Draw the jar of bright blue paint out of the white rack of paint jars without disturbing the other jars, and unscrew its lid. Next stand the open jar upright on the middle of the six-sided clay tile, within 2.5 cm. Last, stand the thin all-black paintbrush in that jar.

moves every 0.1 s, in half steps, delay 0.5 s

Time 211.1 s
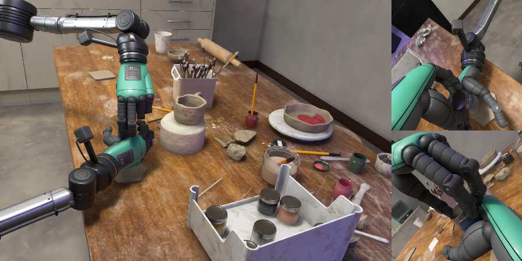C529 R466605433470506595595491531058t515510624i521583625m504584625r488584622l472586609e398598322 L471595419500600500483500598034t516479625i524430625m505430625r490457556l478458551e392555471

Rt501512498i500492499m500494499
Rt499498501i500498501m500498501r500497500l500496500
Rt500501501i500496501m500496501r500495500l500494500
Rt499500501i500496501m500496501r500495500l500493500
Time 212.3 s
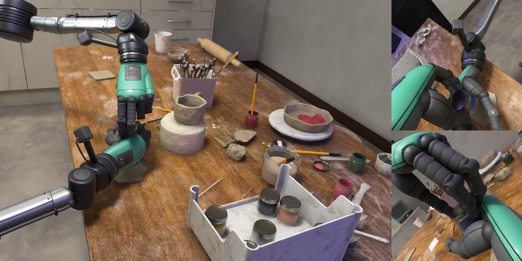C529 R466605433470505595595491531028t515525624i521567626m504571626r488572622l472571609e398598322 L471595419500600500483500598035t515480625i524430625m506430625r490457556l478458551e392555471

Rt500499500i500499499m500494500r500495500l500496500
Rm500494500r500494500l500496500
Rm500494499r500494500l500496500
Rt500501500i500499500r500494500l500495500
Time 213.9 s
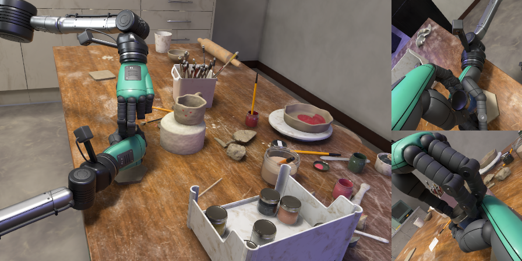C529 R466605433470505595595491531000t515546620i521551624m505548623r488548622l472550609e398598322 L471595419500600500483500598035t515480624i524430625m506430625r490457556l478458551e392555471

Rt506528485i497473485m501492496 L503498490t503454480i497523492m499520492
hold
L501498492498498500500
L500498494498486500500
L500498494498472500500
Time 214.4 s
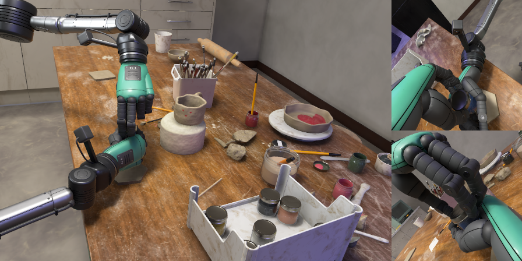C529 R466605433469505595595492531000t515545620i521550625m504546623r488548622l473549609e398598322 L471595419500600500482500598034t515479624i524430625m506431625r490457556l478458551e392555471

L500498496498464498500
L502496496498462498500
L502498496498464500500t510454480i497521493m500521491
Rt506527486m502495497 L502498496498468500500
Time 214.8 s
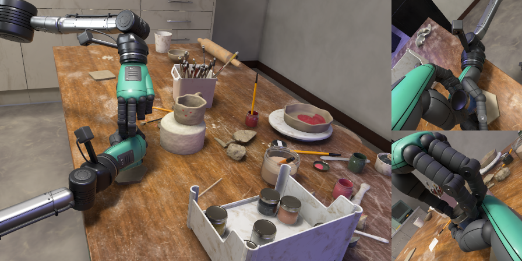C529 R466605433469505595595492531000t515546620i521550625m503545622r488547622l473549609e398598322 L471595418499600501479499598034t514479624i524431625m505431625r490457556l478458551e392555471

Ri497472484 L502498496498474498500t515454480
L502498496498478498500
L502498498498478500500t518453480
L502498498500478500500t520453480
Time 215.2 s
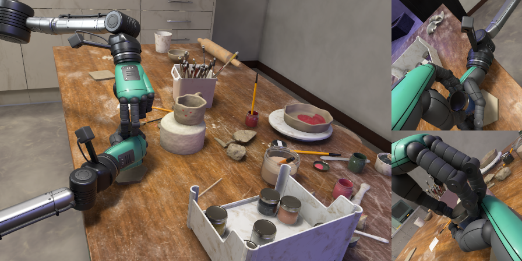C529 R466605433469505595594492532000t515546620i521550625m503545622r488547622l473549609e398598322 L471595418500600500457499590033t507479624i524432625m506430625r490457556l478458551e387557475

L504498496500478500500
Ri497471483m499494496 L502498496498478498500t522453479i496519493
L502498498498478498500t524453479
L502498498498478500500
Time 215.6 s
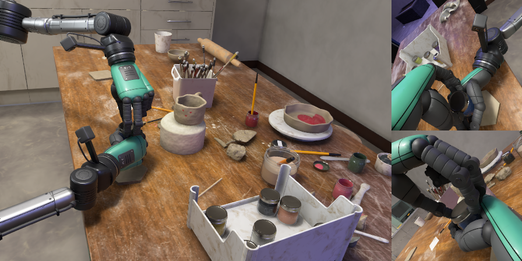C529 R466605433468505595594492532000t516545621i521551625m506545623r488547622l473549609e398598322 L471595418500600500442500582032t504479623i525434625m509430625r490457556l478458551e385558477

L502498496498478500500t526452478m496522490
L502498496500476498500e496498506
Rt505526486i497470482 L500498496500476498500
L500498496498476500500
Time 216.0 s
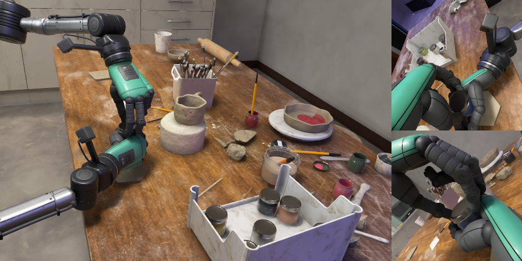C529 R466605433467505594594492533000t516545621i521551625m506545623r488547622l473549609e398598322 L471595418500600500431500572032t503479623i525434625m509430625r490457556l478458551e384559478

L500500498498476500500
L500500498498474500500
L500500496498474500500i496520492
L500500496498472500500
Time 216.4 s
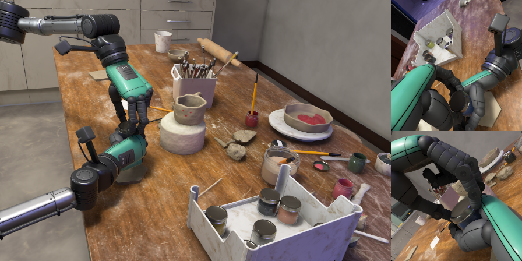C529 R466605433467505594594491533000t516545621i521551625m506545623r488547622l473549609e398598322 L471595418500600501422500562032t503479623i525434625m508430625r490457556l478458551e383558479

L499500492498472500500t518452477i496523491m499520491
L497500490498476500500t509453478i497525491m500516493
L497500490500486500500t503454479
R497498508498500502500 Lt499455480m501513494
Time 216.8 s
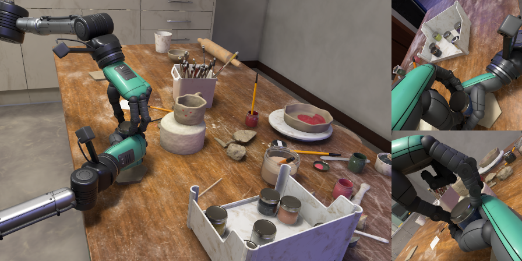C529 R466605433467505594594491533000t516545621i521551625m506545623r488547622l473549609e398598322 L471595418500600500414500552033t507479624i524433625m507431625r490457556l478458551e382559479

L497500488t497456481m501513495
R497498508 L497500488498500500500t496456481
Rt504523489i497473484 L497500488498496500500t495458483i501522493m500512495
R498498500t503516493i497476487m499496497 L497500490498476500500t493465488i501519495m500509497
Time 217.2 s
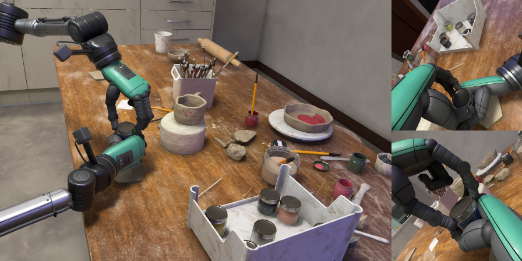C529 R466605432470505595595491530000t516545621i521550625m506545623r488547622l473549609e397598322 L471595419500600500407500536030t530478624i520429625m505436623r490457556l478458551e382560479

R497498492t503512496i498478489m498498498 L495500490498456500500t492469490i501517496m501507498
Rt502509498i498480490 L497498492498446500500t493472492i500516496m501506498e513506483
Rt502508498i498481491m499499499 L498498496500446500500t495474492i500515496m501507497
R498498500i499483492m501500500 L500498500500464500500t498476493i499514496m501507497
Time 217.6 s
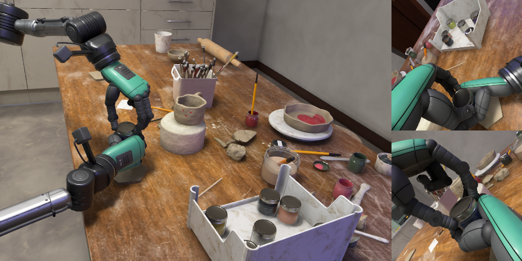C529 R466605432471505596595491529000t516545621i521550625m506545623r488547622l473549609e396598322 L471595419500600501406500534031t528478624i520429625m505435624r490457556l478458551e382560478

Rt503508497m501501500 L500500500t501480495i499512497m501506498
Rt503508498i499484493 L500500500i498511498m500507498
Rt502507498
Rt502507499i499485493 L500500500500494500500
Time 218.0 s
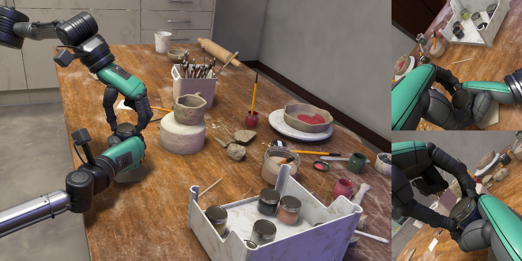C529 R466605431470505595595492530000t515542622i520550625m504544622r488547622l473549609e397598321 L471594418500600500400500500034t516479624i523429626m506431625r490457556l478458551e384562475

L500500500500460500500
L500500502500424502500
L500500500500406502500
L500500500500402502500e546502425
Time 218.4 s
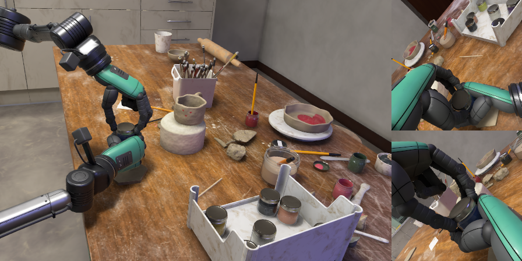C529 R466605431469505595595492531000t516542622i521551625m505545623r488547622l473549609e397598321 L471595418500600500400500494035t514480624i523430625m506431625r490457556l478458551e385562474

L500500500500402500500
L498500500502404500500e551472432
L498502498500414502500e561418464
L500500500500424502500e560386480
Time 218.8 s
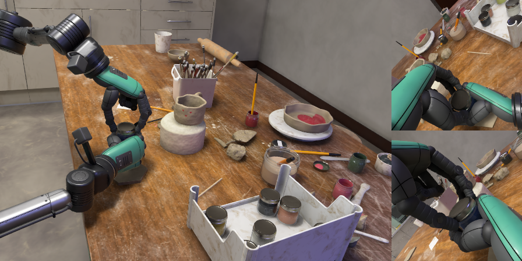C529 R466605431469505595595492531000t516541622i524549624m505545622r488547622l473549609e397598321 L471594418500600499409500459035t514480624i523430626m506431625r490457556l478458551e390564466

L500496504500436502500e544398477
Rm499500500 L498490504500460502500e523438482
L498486502e511468493
hold
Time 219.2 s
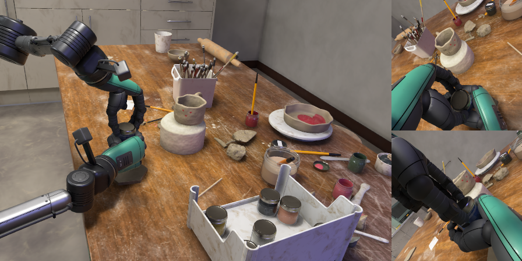C529 R466605431469505595595492531000t516541622i524549624m505546622r488547622l473549609e397598321 L470594417500600499455500411035t514480624i523430626m506431625r490457556l478458551e400557454

Rt503509497 L500496500500500500500t504479495m500506498
hold
hold
L510482495500510500500e504478498
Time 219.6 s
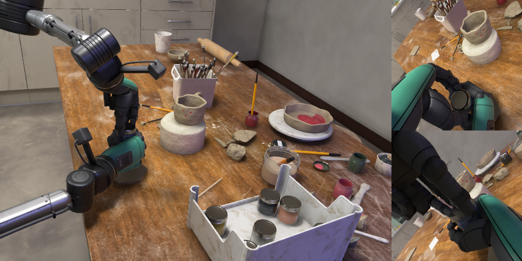C529 R466605431469505595595492531000t516541622i524549624m504546622r488547622l473549609e397598321 L470593418500600500491500400035t514480624i523430626m506431625r490457556l478458551e406542451

L527468490500522500500e508458495
L554472480500540500500e511458485
L574490471500558500500e512474475
L589498468500568500500
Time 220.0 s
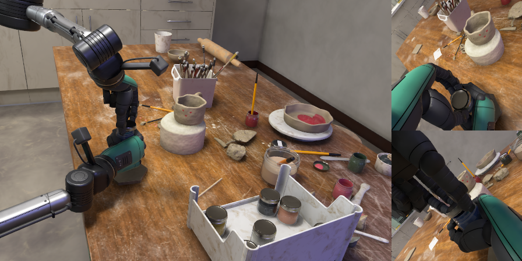C529 R466605431470506595595492531000t516541622i524549624m504546622r488547622l473549609e397598321 L470592418500600500491500400035t516480624i523429626m506431625r490457556l478458551e406542451

L591500467500570498500t501479496i499511497
L589510466500570498500
L582522470500566498500
L560552478500546498500
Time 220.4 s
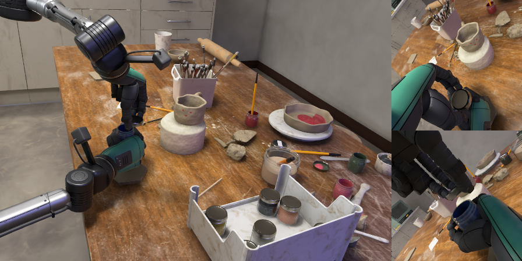C529 R466605431470506595595492531000t516541622i524549624m504546622r488547622l473549609e397598321 L480588414499600500464500407035t516480624i523429626m506431625r490457556l478458551e408535447

L533578488498526496500
L514592495498512496500
L504594500
L498588498t500480495i499512497
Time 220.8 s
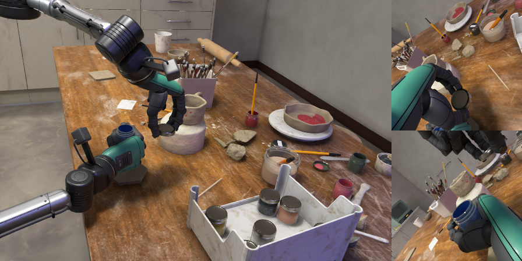C529 R466605431470506595595492531000t516541622i524549624m504546622r488547622l473549609e397598321 L497589408499600500428499431035t516479625i523429626m506430625r490457556l478458551e409535439

L498578500
L500560500
L500542500
Rt504508498 L500522500
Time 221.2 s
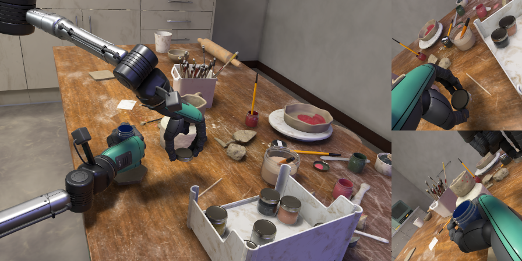C529 R466605431470506595595492531000t516541622i524549624m504546622r488547622l473549609e397598321 L503605405499600500417500444035t516479625i523429626m506430625r490457556l478458551e408543432

hold
hold
hold
L498502500
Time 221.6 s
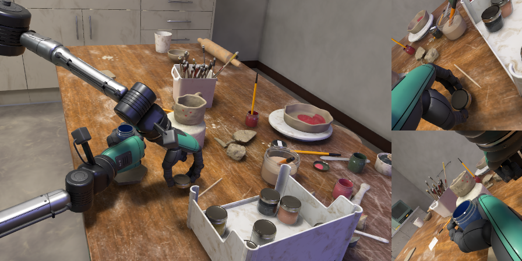C529 R466605431470506595595492531000t516541622i524549624m504546622r488547622l473549609e397598321 L503620406500600500417500444035t514479624i523429626m506430625r490457556l478458551e406549425

L498504500
L500508500
L500508500
L500498500t503480495
